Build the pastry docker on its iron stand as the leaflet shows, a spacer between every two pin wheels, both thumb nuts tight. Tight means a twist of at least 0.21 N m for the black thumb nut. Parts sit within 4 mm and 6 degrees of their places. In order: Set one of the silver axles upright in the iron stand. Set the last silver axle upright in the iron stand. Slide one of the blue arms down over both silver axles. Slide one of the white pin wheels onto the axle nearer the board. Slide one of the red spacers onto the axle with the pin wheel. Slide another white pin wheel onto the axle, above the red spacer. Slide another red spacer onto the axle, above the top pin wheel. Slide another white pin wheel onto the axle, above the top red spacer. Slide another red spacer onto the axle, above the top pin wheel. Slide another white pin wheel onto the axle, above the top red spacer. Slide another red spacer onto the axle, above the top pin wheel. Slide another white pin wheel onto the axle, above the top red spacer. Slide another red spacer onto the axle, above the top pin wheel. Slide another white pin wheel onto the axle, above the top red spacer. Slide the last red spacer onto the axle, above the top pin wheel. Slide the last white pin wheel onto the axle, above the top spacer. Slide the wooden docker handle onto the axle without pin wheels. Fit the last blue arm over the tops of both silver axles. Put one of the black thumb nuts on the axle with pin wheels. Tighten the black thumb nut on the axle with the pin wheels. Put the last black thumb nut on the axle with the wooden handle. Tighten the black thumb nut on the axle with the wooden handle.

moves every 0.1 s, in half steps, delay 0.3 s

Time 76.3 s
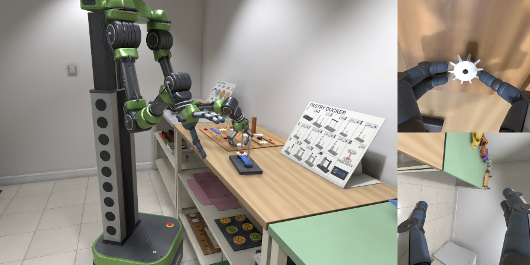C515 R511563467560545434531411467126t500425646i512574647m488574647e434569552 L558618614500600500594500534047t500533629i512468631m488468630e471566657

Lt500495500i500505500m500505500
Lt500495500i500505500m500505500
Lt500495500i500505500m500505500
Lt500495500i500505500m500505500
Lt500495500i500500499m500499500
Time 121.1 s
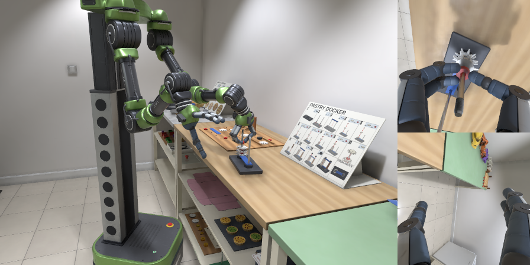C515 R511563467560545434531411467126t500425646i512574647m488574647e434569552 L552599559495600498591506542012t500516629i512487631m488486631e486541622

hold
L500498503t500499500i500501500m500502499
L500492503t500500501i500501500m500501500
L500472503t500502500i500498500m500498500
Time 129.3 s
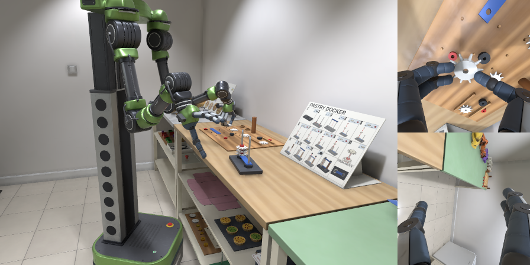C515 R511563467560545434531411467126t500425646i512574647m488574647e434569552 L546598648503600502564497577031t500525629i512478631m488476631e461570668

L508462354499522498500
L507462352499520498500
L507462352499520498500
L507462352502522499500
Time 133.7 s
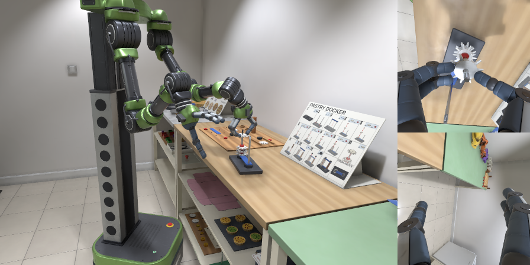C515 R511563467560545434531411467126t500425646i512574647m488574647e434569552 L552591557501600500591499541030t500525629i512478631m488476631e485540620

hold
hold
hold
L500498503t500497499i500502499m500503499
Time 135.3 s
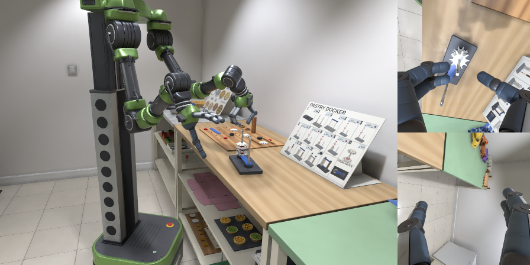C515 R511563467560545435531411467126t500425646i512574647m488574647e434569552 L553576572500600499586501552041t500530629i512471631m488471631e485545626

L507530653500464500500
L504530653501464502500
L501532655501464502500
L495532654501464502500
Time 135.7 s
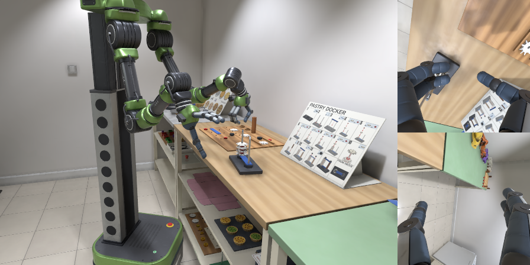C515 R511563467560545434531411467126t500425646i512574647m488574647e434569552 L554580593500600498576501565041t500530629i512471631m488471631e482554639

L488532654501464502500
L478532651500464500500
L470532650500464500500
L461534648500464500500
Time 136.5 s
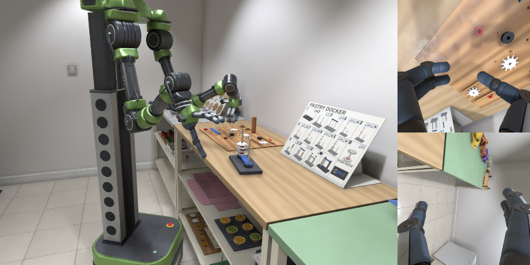C515 R511563467560545435531411467126t500425646i512574647m488574647e434569552 L549591640500600498545502589041t500530629i512471631m488471631e470567663

L420530632500464500500
L416530627500464500500
L413530626500464500500
L413532626501466502500
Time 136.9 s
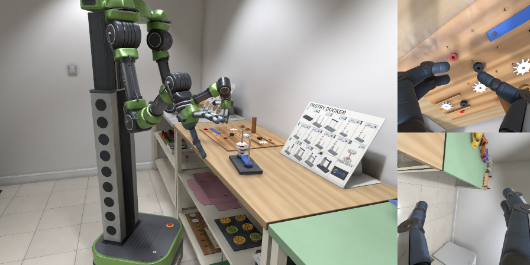C515 R511563467560545434531411467126t500425646i512574647m488574647e434569552 L539596661500600498526502597041t500530629i512471631m488471631e458571672

L413532626501466502500
L414532624501466502500
L419532617503468500500
L433534595503472500500
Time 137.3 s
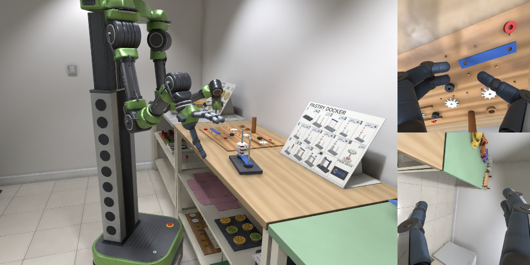C515 R511563467560545434531411467126t500425646i512574647m488574647e434569552 L526601681500600497507503600041t500530629i512471631m488471631e443572677

L451534569503480500500
L470526541
hold
L493506507500498500500
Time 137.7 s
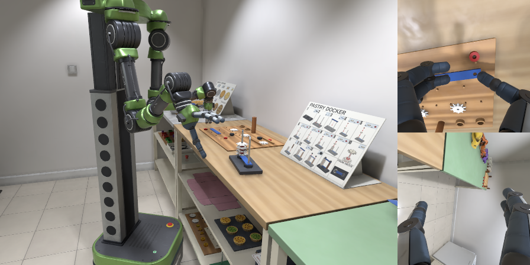C515 R511563467560545434531411467126t500425646i512574647m488574647e434569552 L514606697501600498491502600041t500530629i512471631m488471631e432571676

hold
L498500501
hold
L500508503t500496501i500505500m500505500
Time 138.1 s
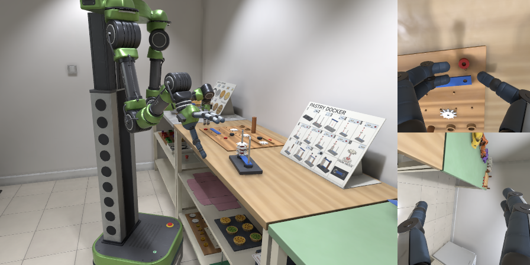C515 R511563467560545434531411467126t500425646i512574647m488574647e434569552 L513608700500600498489502599041t500530629i512471631m488471631e431571676

L500524503
L500538503t500495500i500505500m500505500
L498542501t500498499i500502499m500502499
L498540501t500499500m500501500
L498536501t500499500i500501500
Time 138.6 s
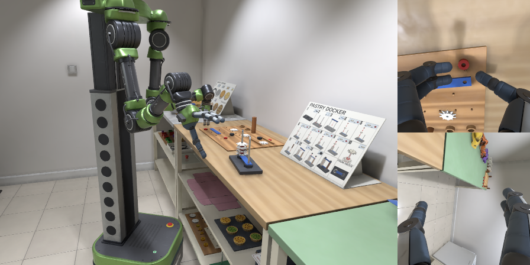C515 R511563467560545434531411467126t500425646i512574647m488574647e434569552 L513611700500600498489502599033t500526630i512475631m488476631e430571676

L498528501
hold
hold
hold
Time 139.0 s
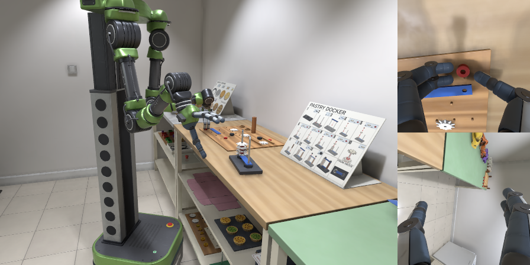C515 R511563467560545434531411467126t500425646i512574647m488574647e434569552 L513618700500600498489502599030t500524629i512477630m488477630e429571676

Lt500497501i500504500m500504500
Lt500496501i500505500m500505500
Lt500496501i500505500m500505500
Lt500496500i500505500m500505500
Lt500496500i500505500m500505500
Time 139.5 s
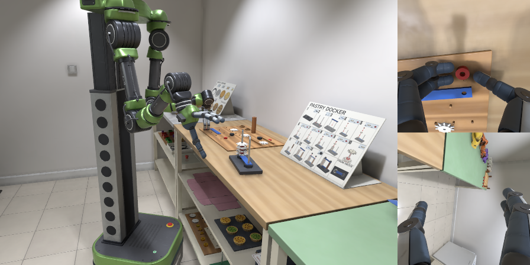C515 R511563467560545434531411467126t500425646i512574647m488574647e434569552 L513618700500600498489502599027t500523629i512479631m488479631e429571676

Lt500496500i500505500m500505500
Lt500496501i500505500m500505500
Lt500501501i500501500m500501500
Lt500499499i500501499m500501499
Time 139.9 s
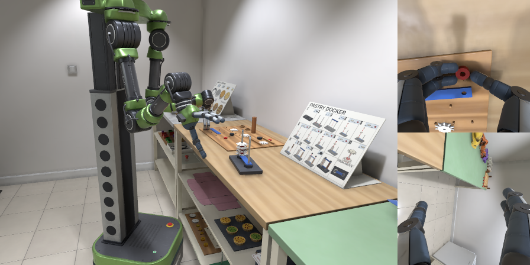C515 R511563467560545434531411467126t500425646i512574647m488574647e434569552 L513618700500600498489502599015t500517629i512485631m488485631e429571676

Lt500497498i500503498m500502498
L497502500
L497492500t500496499m500503499
L499478498
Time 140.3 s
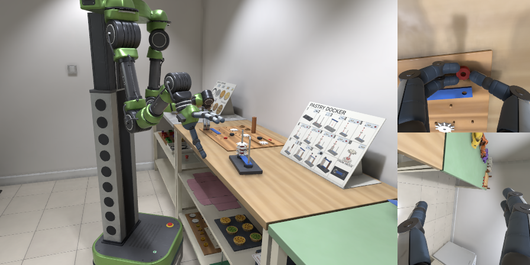C515 R511563467560545434531411467126t500425646i512574647m488574647e434569552 L513618700500600498489502599014t500517628i512486631m488486630e429571676

L506456491500502500500
L516440478500506500500
L535440450500516500500
L554448421502524499500
L570460398502530499500
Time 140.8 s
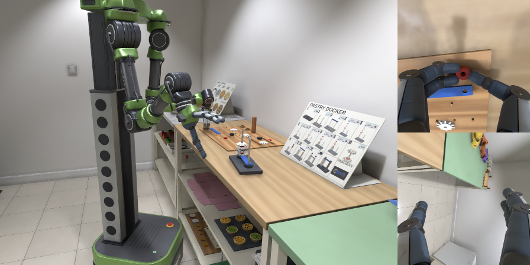C515 R511563467560545434531411467126t500425646i512574647m488574647e434569552 L513614699500600498489502599013t500517629i512486631m488486631e430571676

L576464386500532500500
L578468382500532500500
L578468382500534500500
L578468382499534498500
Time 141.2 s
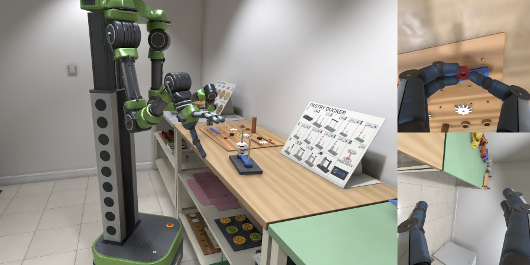C515 R511563467560545434531411467126t500425646i512574647m488574647e434569552 L523606685500600499504501600013t500516629i512486631m488486631e440572677

L578466382499534498500
L574466380499534498500
L570466378499534498500
L563468376499534498500
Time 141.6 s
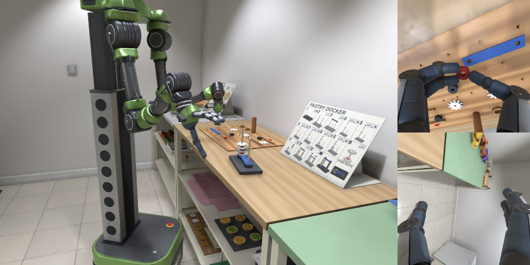C515 R511563467560545434531411467126t500425646i512574647m488574647e434569552 L535601669500600500520500598013t500516629i512486631m488486631e453571674

L558466372499534498500
L550466371499534498500
L542466366500536500500
L533466365500536500500
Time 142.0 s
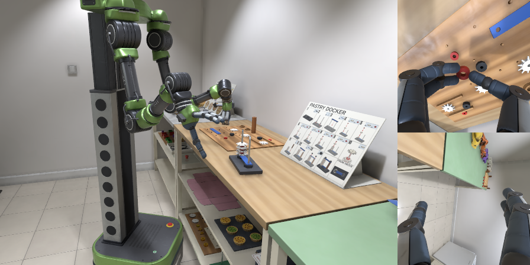C515 R511563467560545434531411467126t500425646i512574647m488574647e434569552 L547596647501600500539500592013t500516629i512486631m488486631e466569666

L527466363500536497500
L518466361500534497500
L510466360499534498500
L503466360499534498500
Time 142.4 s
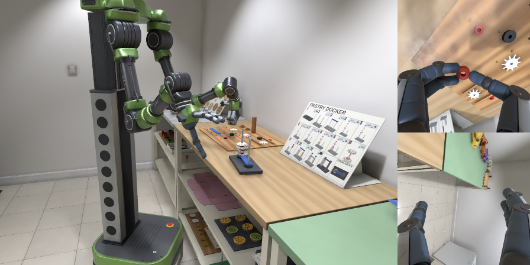C515 R511563467560545434531411467126t500425646i512574647m488574647e434569552 L553591628501600501554499584013t500516629i512486631m488486631e475564656

L497466359499534498500
L493466360500534500500
L490466359500534500500
L490468359500534500500
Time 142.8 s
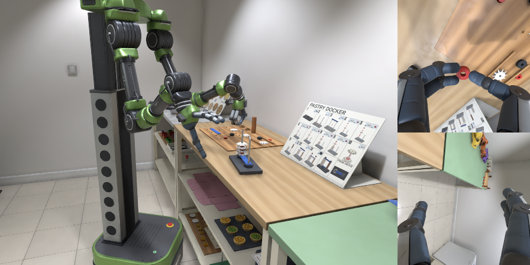C515 R511563467560545434531411467126t500425646i512574647m488574647e434569552 L555586603502600501571498571013t500516629i512486631m488486631e480558644

L488468361499534498500
L489468365499532498500
L489470372499530498500
L491484395499524498500
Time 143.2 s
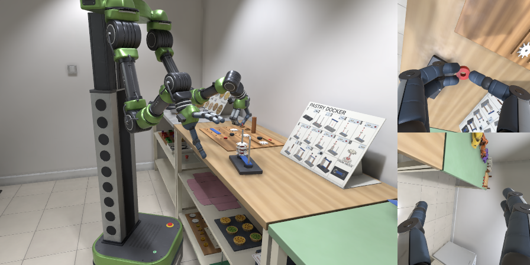C515 R511563467560545434531411467126t500425646i512574647m488574647e434569552 L554581583502600502581498558013t500516629i512486631m488486631e483550632

L493498421499520498500
L494504455
hold
L498500494
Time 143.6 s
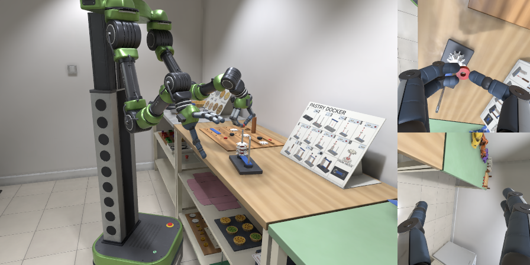C515 R511563467560545434531411467126t500425646i512574647m488574647e434569552 L553578564502600502589497545013t500516629i512486631m488486631e484542621

hold
hold
hold
L498500501
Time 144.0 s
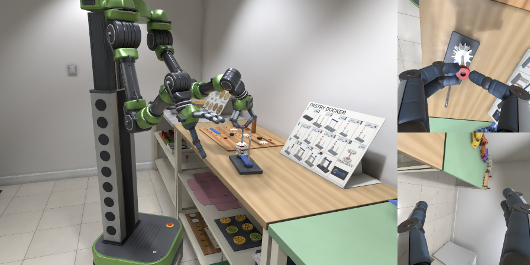C515 R511563467560545434531411467126t500425646i512574647m488574647e434569552 L552579559503600501591497541013t500516629i512486631m488486631e484540620

L498504501
L498508501
L498510504
L498510504
L498510504
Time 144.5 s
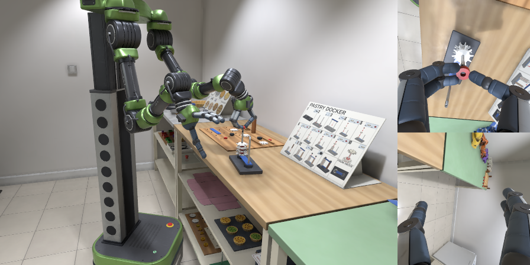C515 R511563467560545434531411467126t500425646i512574647m488574647e434569552 L552579559503600501591497541013t500516629i512486631m488486631e484540620

L497510502
L496510501
L494512502
L496512501
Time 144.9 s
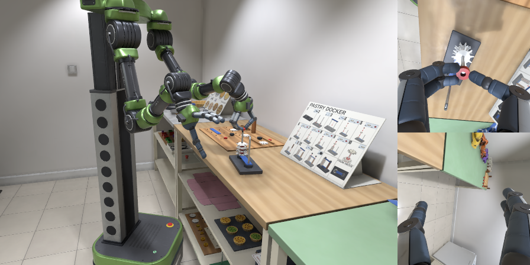C515 R511563467560545434531411467126t500425646i512574647m488574647e434569552 L552581559503600501591497541013t500516629i512486631m488486631e484541620

L497512502
L497512502
L498510504
hold
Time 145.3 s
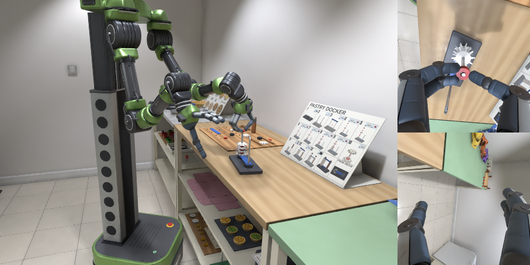C515 R511563467560545434531411467126t500425646i512574647m488574647e434569552 L552583559503600501591497541013t500516629i512486631m488486631e484541620

hold
hold
hold
hold
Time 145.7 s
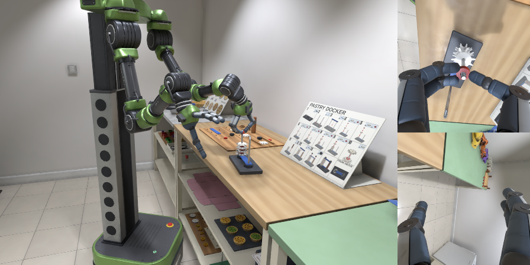C515 R511563467560545434531411467126t500425646i512574647m488574647e434569552 L552585559503600501591497541013t500516629i512486631m488486631e484541621

hold
hold
L498498504
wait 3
L500512503496500508500
L502528503493500515500
L504544505493500515500
L501554504495500511500
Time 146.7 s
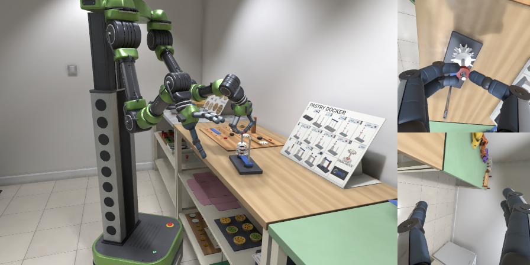C515 R511563467560545434531411467126t500425646i512574647m488574647e434569552 L552586559501600500591499541013t500516629i512486631m488486631e484542621

L501552504
L498544504
L497528502
L497514502
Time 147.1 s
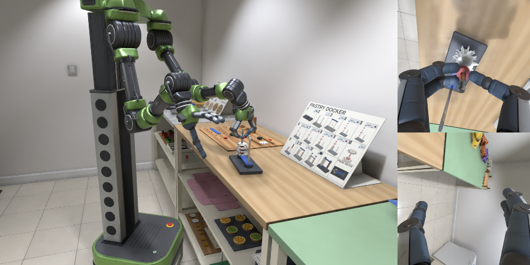C515 R511563467560545434531411467126t500425646i512574647m488574647e434569552 L552594559495600498591505541013t500516629i512486631m488486631e486541622

hold
hold
hold
Lt500498499i500502499m500502499
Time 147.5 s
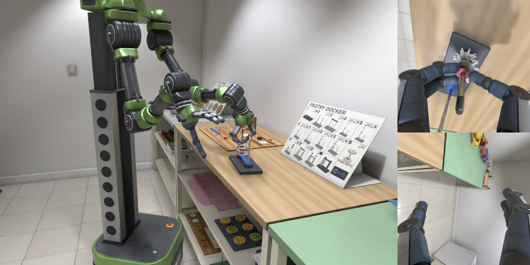C515 R511563467560545434531411467126t500425646i512574647m488574647e434569552 L552596559495600498591505541013t500516629i512486631m488486631e486541622

L500494503t500499500i500501500m500501500
L500472503t500501500i500499500m500499500
L500444503t500503500i500497500m500497500
L498410501t500504500i500496500m500496500
L499390508500498500500t500506500i500493500m500492500
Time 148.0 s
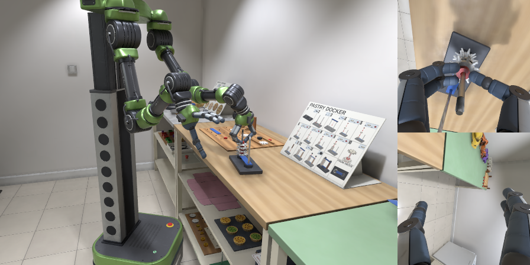C515 R511563467560545434531411467126t500425646i512574647m488574647e434569552 L552596559495600498591505541014t500517629i512486631m488486631e486541622

L505396534500490500500t500514501i500486500m500485500
L513418567500480500500t500512500i500487499
L524460601500470500500
L531496625503464500500i500496500
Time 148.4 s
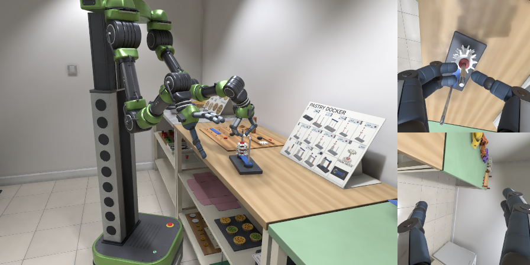C515 R511563467560545434531411467126t500425646i512574647m488574647e434569552 L552581560496600498590505542031t500525629i512477631m488477631e486540621

L534522640503460500500t500501500i500498500
L534530646503458500500
L534532646503456500500
L531532645502456499500
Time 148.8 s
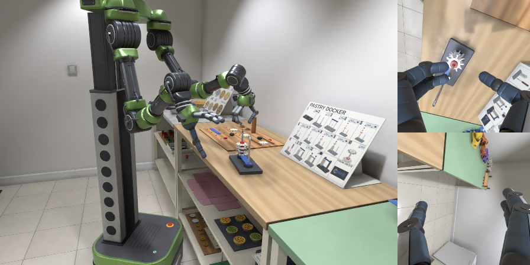C515 R511563467560545435531411467126t500425646i512574647m488574647e434569552 L556577574496600497583505555047t500533629i512469631m488469631e488546629

L529534647503456500500
L526534646502456499500
L523534648503456500500
L520534648503456498500
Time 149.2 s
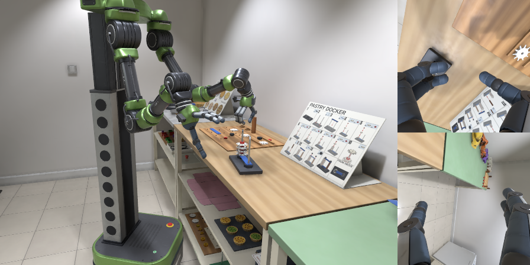C515 R511563467560545434531411467126t500425646i512574647m488574647e434569552 L562582597497600497568504573048t500533629i512468631m488468631e488552640

L514534650504456499500
L509534649504456499500
L504534650502456499500
L499534649502456499500
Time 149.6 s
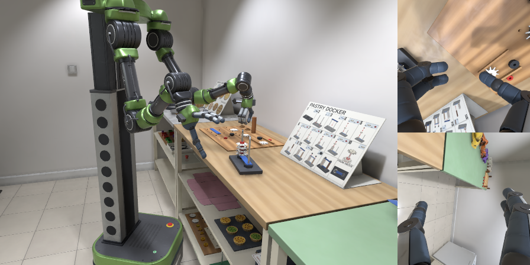C515 R511563467560545435531411467126t500425646i512574647m488574647e434569552 L566588620498600497548504587048t500533629i512468631m488468631e487557651

L494534650502456499500
L491534649503456500500
L487534650503456500500
L486534648503456500500
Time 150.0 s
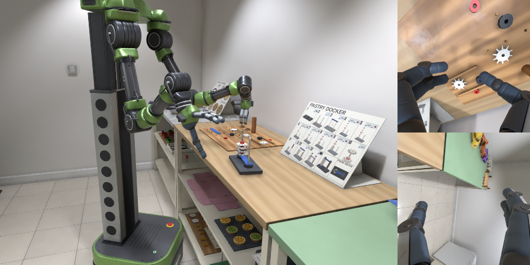C515 R511563467560545435531411467126t500425646i512574647m488574647e434569552 L567593643499600498526503596048t500533629i512468631m488468631e485560660

L483534648502458499500
L482534646503458498500
L481534644503458498500
L482534636504460499500
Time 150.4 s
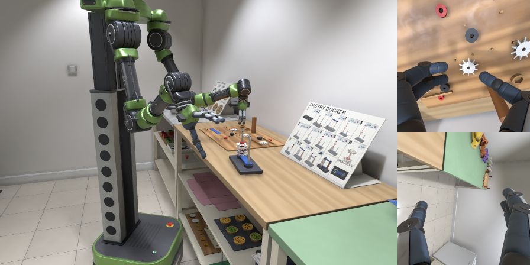C515 R511563467560545434531411467126t500425646i512574647m488574647e434569552 L565599666499600498502502600048t500533629i512468631m488468631e483563669

L485536612503466500500
L488536583503476500500
L492526547502486499500
hold
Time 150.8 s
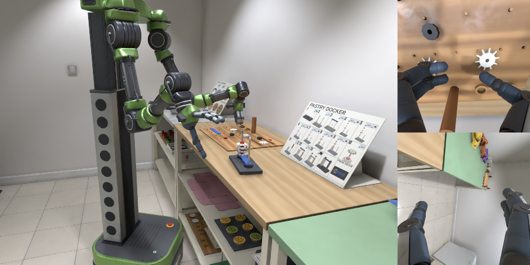C515 R511563467560545434531411467126t500425646i512574647m488574647e434569552 L563604689500600499480501598048t500533629i512468631m488468631e481564676

hold
hold
hold
hold
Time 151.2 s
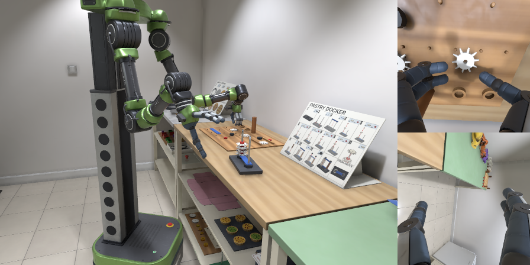C515 R511563467560545434531411467126t500425646i512574647m488574647e434569552 L562608697500600500472500596048t500533629i512468631m488468631e481564678

hold
L500500500
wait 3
L497514500
L497530500
L497540500
L498540501
